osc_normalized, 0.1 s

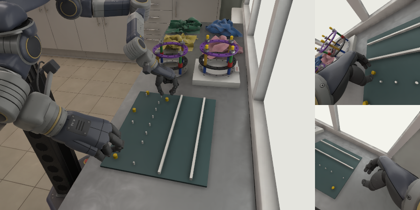R 378 -453 231, 3 34 -94, 100 -9 0, 24, tips 15 27 125, 24 66 125, 7 67 125, -10 40 66, -22 39 60. L 497 12 55, 0 0 -100, -97 -25 0, 25, tips 15 -27 124, 24 -67 125, 6 -67 125, -10 -40 67, -21 -39 59. Base. Camera 548 -823 641, -9 78 -62, 100 8 -4

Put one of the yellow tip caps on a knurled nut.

[0.000, 0.000, 0.000, 0.000, 0.000, 0.000, 0.49, 0.000, 0.000, 0.000, 0.000, 0.000, 0.000, 0.000, 0.000, 0.000, 0.000, 0.000, 0.000, 0.000, 0.000, 0.000, 0.002, 0.000, -0.051, -0.005, 0.004, -0.003, 0.48, 0.000, 0.000, 0.000, 0.000, 0.000, 0.000, 0.000, 0.000, 0.000, 0.000, 0.000, 0.000, 0.000, 0.000, 0.000, 0.000, 0.000, 0.000]
